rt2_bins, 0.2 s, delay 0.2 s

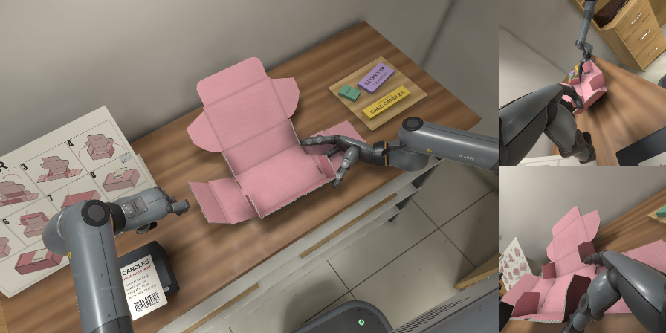R 507 -95 36, -5 96 -28, 99 3 -11, 96, tips 17 -22 118, 30 118 118, 6 137 115, -12 38 105. L 514 295 121, 20 -15 -97, -10 98 -17, 28, tips 17 -16 108, 27 -77 109, 6 -44 75, -13 -40 66. Base. Camera 158 201 858, 46 -15 -88, -43 -90 -7

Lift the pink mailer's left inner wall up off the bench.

0 128 128 128 128 128 128 0 128 130 130 128 128 128 128 128 128 128 131 128 127 128 128 128 128 128 181 128 128 128 128 128 128 128 128 128 128 128 128 128 128 128
